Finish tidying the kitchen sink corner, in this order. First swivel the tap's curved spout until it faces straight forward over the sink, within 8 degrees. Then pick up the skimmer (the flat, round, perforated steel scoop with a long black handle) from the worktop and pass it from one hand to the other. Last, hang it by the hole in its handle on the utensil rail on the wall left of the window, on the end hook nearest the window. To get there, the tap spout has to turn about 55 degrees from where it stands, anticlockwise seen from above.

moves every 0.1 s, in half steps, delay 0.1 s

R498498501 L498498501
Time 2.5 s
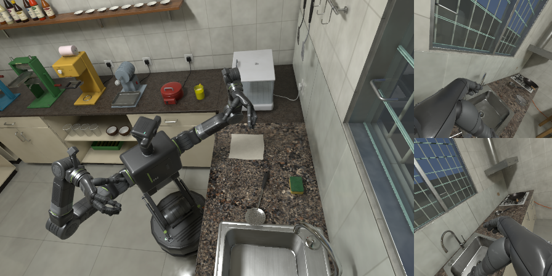C546 R397669357588546509517488402096t515488623i521606624m504606625r487607622l472604602e314717354 L504670431458552426414503551096t515512623i521394624m504394625r487393622l472396602e502721503

hold
Li501500500r500511501l500502501
Li502500500m501500500r500542494l502524507
Li502500500m502500500r502563467l506554496
Lr503550448l507561468
Lr502523457l505538455
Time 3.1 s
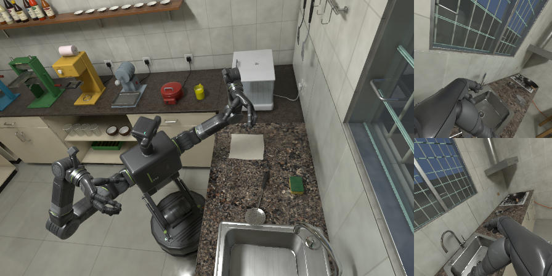C546 R397669357588546509517488402096t515488623i521606624m504606625r487607622l472604602e314717354 L504670431458552426414503551096t515512623i523395624m505394625r488438613l474424609e502721503

Ll501511465
Ll500500486
Lr500500498l501500497
R502504503500498500500 L504508489502498499500r500500498l501500498
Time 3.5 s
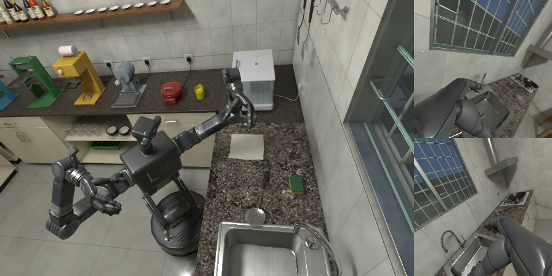C546 R397669357588546509517488402096t515488623i521606624m504606625r487607622l472604602e314717354 L504670431458552426414503551096t515512623i523394624m506394625r490461570l478462563e502721503

R509514505501494502500 L515524471504492499500r500500498
R519526508501488502500 L528544448507486499500r500500498
R526534510500484503500 L537558433509482498500l500500499
R533542513501482504500 L542568424509480498500
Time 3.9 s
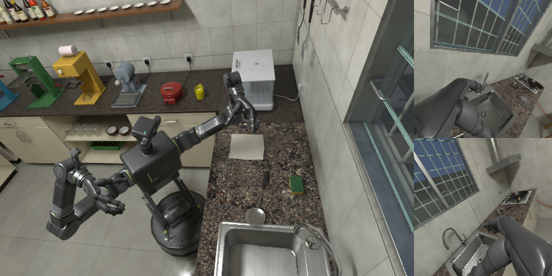C546 R399672358587547513521489403096t515488623i521606624m504606625r487607622l472604602e314719353 L508674425462554425411502547096t515512623i523394624m506394625r490461568l479462561e503722501

R538546516501480504500 L544568423512480499500r500499499l500499499
R539548518501478504500 L544568423512480499500
R538548519501478504500 L542568424510480497500r500499499e505510474
R536548517502478506500 L542568424510480497500
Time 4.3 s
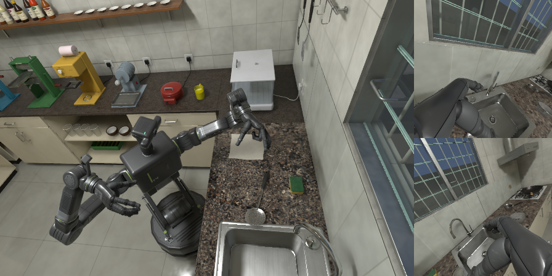C546 R407682361583550525535490407096t515488623i521606624m504606625r487607622l472604602e316724351 L518689409473561425406499534096t515512623i523394624m506394625r490460567l479461560e505727496

R538548519502478506500 L542566424509480498500
R538546519501478504500 L543566421509480498500
R539548521501478504500 L544568423510478497500
R538548519501478504500 L542566424510478497500
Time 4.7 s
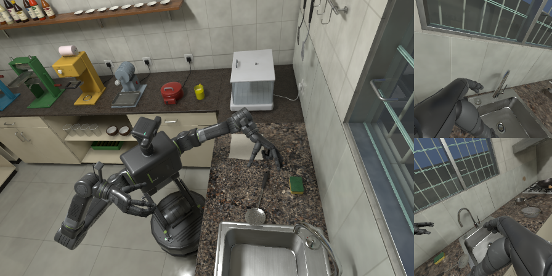C546 R414692365576552538549492413096t515488623i521606624m504606625r487607622l472604602e319730348 L528704393484566427402498520096t515512623i523394624m506394625r490460566l479461560e506729488

R539550518502478506500e517522489 L544568423510478497500e493506439
R539550518501480504500 L544568423509480498500e490500435
R539548521501480504500 L542566424509480498500
R539550521501478504500 L535570425509480498500
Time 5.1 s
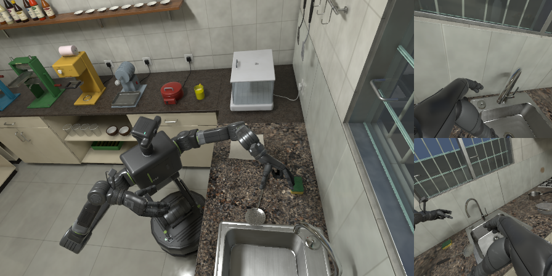C546 R422702369567554550562495422096t515488623i521606624m504606625r487607622l472604602e323735346 L538718377495572431400499506096t515512623i523394624m506394625r490460566l479461560e505730476

R539546518501478504500 L526564426509484498500
R536544517501480504500 L517564431506488498500
R533540517501482504500 L508560435503492498500
R527532515501486504500 L499554443502494499500
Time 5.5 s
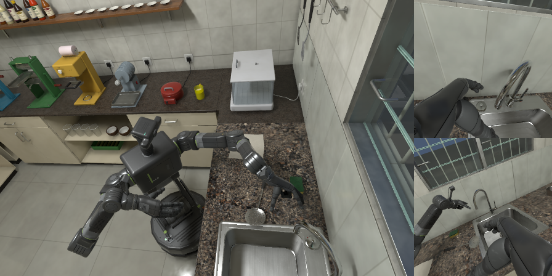C546 R430713373557556560573498432096t515488623i521606624m504606625r487607622l472604602e329740343 L545733362503576435400500495096t515512623i523394624m506394625r490460566l479461560e501732461

R521526511500488503500 L493546452
R512516509 L493532468
L495514486
R499498506500500500500
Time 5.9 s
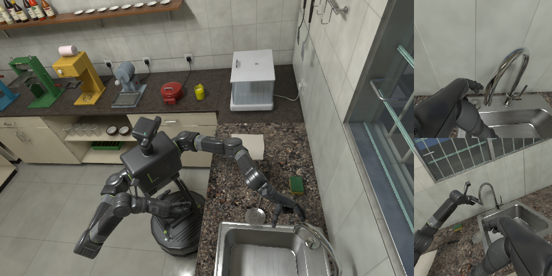C546 R435719376550557565579500439096t515488623i521606624m504606625r487607622l472604602e333743342 L545743351505577436400500492096t515512623i523394624m506394625r490460566l479461560e497736452

hold
R500498503
hold
hold
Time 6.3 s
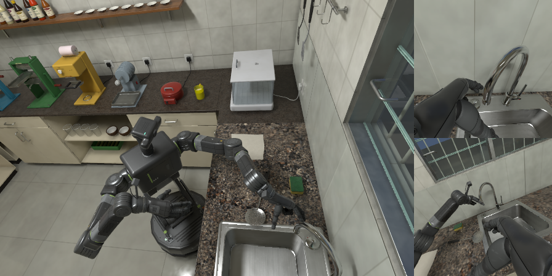C546 R435719376550557565579500439096t515488623i521606624m504606625r487607622l472604602e333743342 L545744351505577436400500492096t515512623i523394624m506394625r490460566l479461560e497736452

L498496504
L498494504
hold
hold
hold
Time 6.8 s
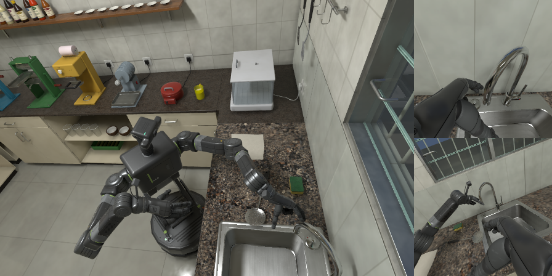C546 R435719376550557565579500439096t515488623i521606624m504606625r487607622l472604602e333743342 L545743351505577436400500492096t515512623i523394624m506394625r490460566l479461560e497736452

L487500500
L475502497
L463500491498502501500e498498501
L455498487497504500500
L443496476494508499500
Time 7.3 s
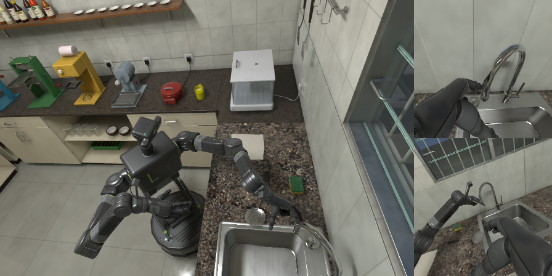C546 R435719376550557565579500439096t515488623i521606624m504606625r487607622l472604602e333743342 L541744350505576436400500492096t515512623i523394624m506394625r490460566l479461560e497736452

L437500468496510501500i501501500
L434500457496512501500
L439498454494512499500
L442498449494512499500i500502501e476498466
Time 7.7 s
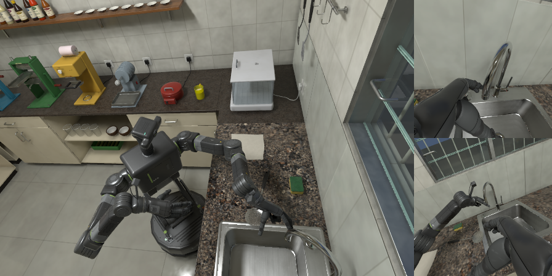C546 R435719376550557565579500439096t515488623i521606624m504606625r487607622l472604602e333743342 L529744343501574433400500498096t515512623i524393624m506394625r490460566l479461560e496737449

L449500444494510499500i500503501e469496460
L455498439493510501500i500502501
L462500438494510502500
L471498439496510501500
